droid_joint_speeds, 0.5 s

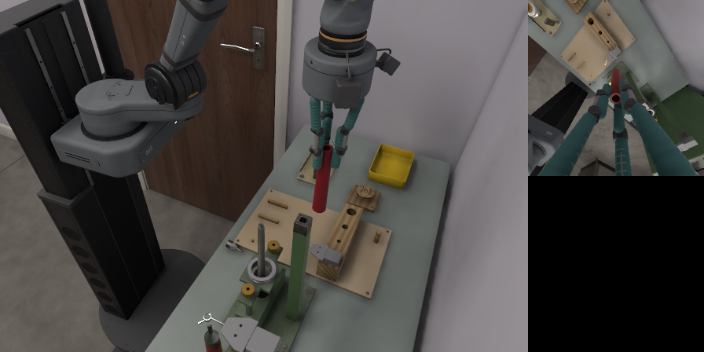R joints -21 39 23 67 -35 108 43, 569 -58 371, 1 0 -100, 100 -9 1, 21. Torso joints 795. Base. Camera 654 -574 805, -26 68 -68, 93 36 0

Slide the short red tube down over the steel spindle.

[0.35, 0.06, -0.29, 0.10, -0.15, 0.28, -0.55, 0.91, 0.000, 0.000, 0.000, 0.000]
